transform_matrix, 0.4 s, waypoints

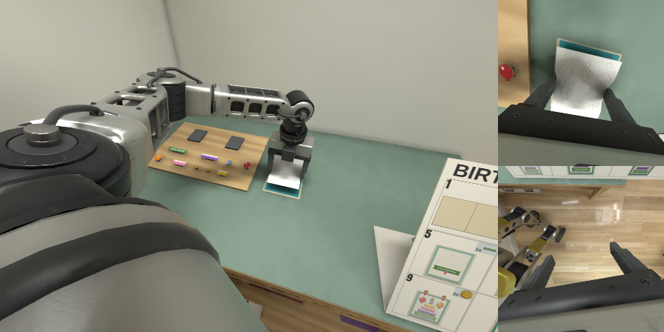R 319 -271 1037, 0 0 -100, 71 -71 0, 100. L 469 322 880, 0 0 -100, 52 -85 0, 85. Base. Head 49 44. Camera 94 62 1323, 47 55 -69, 75 -66 0
right matrix: 0.706 0.708 0.004 0.319 0.708 -0.706 0.002 -0.271 0.004 0.001 -1.000 1.037; gripper: 0.100
left matrix: 0.852 0.524 -0.003 0.469 0.524 -0.852 0.000 0.322 -0.002 -0.002 -1.000 0.880; gripper: 0.085
base: 0.000 0.000 0.000
head: 0.855 0.763

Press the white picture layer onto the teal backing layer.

left matrix: 0.852 0.523 -0.004 0.470 0.523 -0.852 0.000 0.322 -0.003 -0.002 -1.000 0.867; gripper: 0.096
head: 0.853 0.762
